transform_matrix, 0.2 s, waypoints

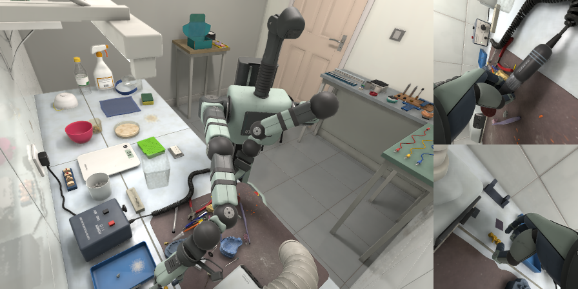R 698 -339 20, 5 -9 -100, 42 -90 10, 14, tips 14 20 90, 14 58 91, 5 37 62, -8 34 56. L 385 -133 31, 32 15 -94, -42 91 1, 0, tips 13 -35 103, 19 -45 104, 5 -41 102, -8 -36 47. Base. Camera 942 -295 728, -77 12 -62, 6 99 11
right matrix: 0.906 0.420 0.047 0.698 0.422 -0.902 -0.087 -0.339 0.006 0.099 -0.995 0.020; gripper: 0.014; thumb: 0.014 0.020 0.090; index: 0.014 0.058 0.091; middle: 0.005 0.037 0.062; ring: -0.008 0.034 0.056
left matrix: -0.852 -0.416 0.318 0.385 -0.387 0.909 0.154 -0.133 -0.353 0.009 -0.936 0.031; gripper: 0.000; thumb: 0.013 -0.035 0.103; index: 0.019 -0.045 0.104; middle: 0.005 -0.041 0.102; ring: -0.008 -0.036 0.047
base: 0.000 0.000 0.000

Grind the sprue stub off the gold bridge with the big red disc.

right matrix: 0.906 0.420 0.047 0.699 0.422 -0.902 -0.087 -0.338 0.006 0.099 -0.995 0.020; thumb: 0.014 0.021 0.090; middle: 0.005 0.037 0.063; ring: -0.008 0.034 0.055
left matrix: -0.851 -0.416 0.321 0.385 -0.387 0.909 0.154 -0.133 -0.356 0.006 -0.934 0.031; thumb: 0.013 -0.043 0.100; index: 0.019 -0.039 0.102; middle: 0.005 -0.037 0.100; ring: -0.008 -0.035 0.048
